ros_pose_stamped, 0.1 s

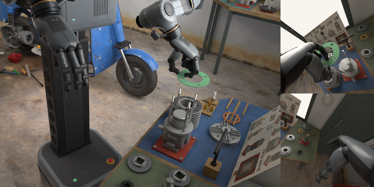R 539 -319 401, 0 0 -100, 100 0 0, 96, tips 17 -13 122, 29 106 123, 6 107 125, -18 107 121. L 573 86 285, -1 0 -100, -82 -57 1, 7, tips 17 -28 108, 25 -60 109, 6 -44 65, -13 -42 58. Base. Camera 1099 -602 755, -61 58 -55, 64 76 9
right_pose: {position: {x: 0.5392, y: -0.3191, z: 0.4005}, orientation: {x: 0.707, y: 0.707, z: 0.000, w: 0.000}}
right_gripper: {position: 0.0960}
right_thumb: {thumb_x: 0.0168, thumb_y: -0.0127, thumb_z: 0.1219}
right_index: {index_x: 0.0291, index_y: 0.1060, index_z: 0.1235}
right_middle: {middle_x: 0.0056, middle_y: 0.1070, middle_z: 0.1246}
right_ring: {ring_x: -0.0180, ring_y: 0.1068, ring_z: 0.1211}
left_pose: {position: {x: 0.5730, y: 0.0858, z: 0.2853}, orientation: {x: 0.887, y: -0.462, z: -0.004, w: 0.004}}
left_gripper: {position: 0.0072}
left_thumb: {thumb_x: 0.0172, thumb_y: -0.0285, thumb_z: 0.1078}
left_index: {index_x: 0.0252, index_y: -0.0603, index_z: 0.1085}
left_middle: {middle_x: 0.0056, middle_y: -0.0441, middle_z: 0.0655}
left_ring: {ring_x: -0.0134, ring_y: -0.0421, ring_z: 0.0584}
base: {forward: 0.0000, left: 0.0000, turn_left: 0.000}

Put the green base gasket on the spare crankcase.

right_pose: {position: {x: 0.5391, y: -0.3184, z: 0.4007}, orientation: {x: 0.707, y: 0.707, z: 0.000, w: 0.000}}
left_pose: {position: {x: 0.5722, y: 0.0667, z: 0.2783}, orientation: {x: 0.887, y: -0.462, z: -0.004, w: 0.004}}
left_gripper: {position: 0.0000}
left_thumb: {thumb_x: 0.0178, thumb_y: -0.0310, thumb_z: 0.1060}
left_index: {index_x: 0.0252, index_y: -0.0563, index_z: 0.1067}
left_middle: {middle_x: 0.0056, middle_y: -0.0440, middle_z: 0.0658}
left_ring: {ring_x: -0.0132, ring_y: -0.0413, ring_z: 0.0591}
